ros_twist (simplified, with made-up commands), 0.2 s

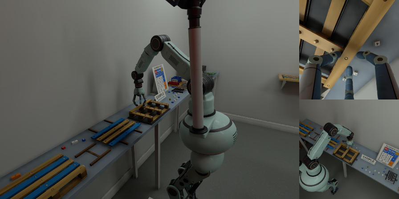R 500 -116 866, -6 -1 -100, 100 2 -6, 45, tips 0 -32 146, 26 15 146, -26 16 146. Base. Camera -295 964 1433, 51 -78 -37, -84 -54 -2

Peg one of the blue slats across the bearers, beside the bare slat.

twist: {linear: {x: 0.000, y: 0.000, z: 0.005}, angular: {x: 0.00, y: 0.00, z: 0.00}}
gripper: {position: 0.046}
thumb: {thumb_x: 0.000, thumb_y: 0.000, thumb_z: 0.000}
index: {index_x: 0.000, index_y: 0.000, index_z: 0.000}
middle: {middle_x: 0.000, middle_y: 0.000, middle_z: 0.000}
cmd_vel: {linear: {x: 0.000, y: 0.000}, angular: {z: 0.00}}
